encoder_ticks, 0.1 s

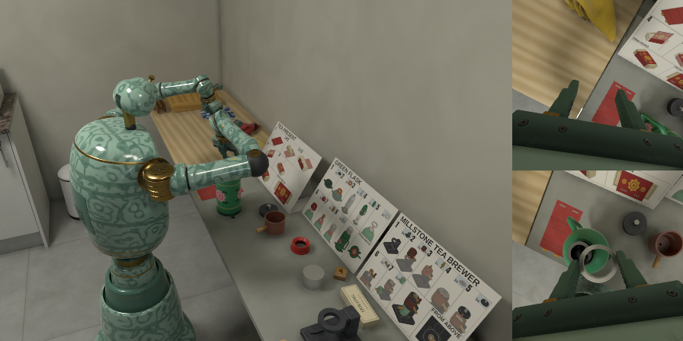R joints 105 29 -83 115 -132 106 29, 471 -55 1050, 32 14 -94, 41 -91 0, 57. L joints 107 45 -84 89 -134 105 14, 612 272 1073, 37 2 -93, 6 -100 0, 58. Torso joints 294. Base. Camera -369 -1338 1908, 52 68 -51, 80 -60 1
3244,2379,1104,3358,543,3252,2376,57,3262,2565,1088,3060,529,3239,2203,58,294,0,0,2048

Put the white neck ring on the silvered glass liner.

3236,2325,1099,3321,538,3228,2360,51,3263,2564,1088,3060,529,3239,2203,58,294,0,0,2048
